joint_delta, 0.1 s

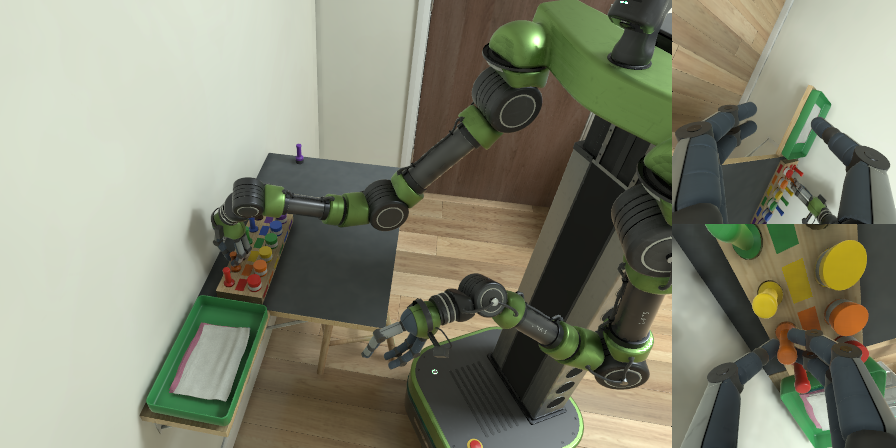R joints 8 38 72 -21 -75 -141, 731 -343 69, 5 6 -100, -69 72 0, 5, tips 0 -11 145, 12 12 146, -12 10 147. L joints -28 -17 139 -41 -46 -146, 499 110 162, 71 0 -71, 71 0 71, 60, tips 0 39 145, 12 -38 146, -12 -38 147. Torso joints 506. Base. Camera 764 595 1045, -24 -69 -69, -95 33 0

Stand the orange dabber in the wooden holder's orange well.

R500499498500504501495t500507497i500495498m500493497 L500500500500500500501t500500500i500500500m500500500 B500500500
